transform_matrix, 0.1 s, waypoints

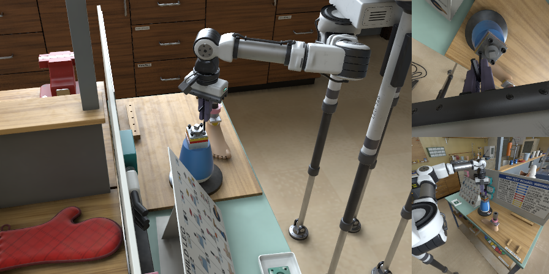R 719 205 1069, 0 -1 -100, 76 -65 1, 4. Base. Camera 988 1281 1865, -19 -76 -62, -97 23 3
matrix: 0.651 0.759 0.004 0.719 0.759 -0.651 -0.008 0.205 -0.003 0.008 -1.000 1.069; gripper: 0.004
base: 0.000 0.000 0.000

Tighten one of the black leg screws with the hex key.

matrix: 0.319 0.948 0.007 0.720 0.948 -0.319 -0.011 0.205 -0.008 0.010 -1.000 1.064; gripper: 0.000
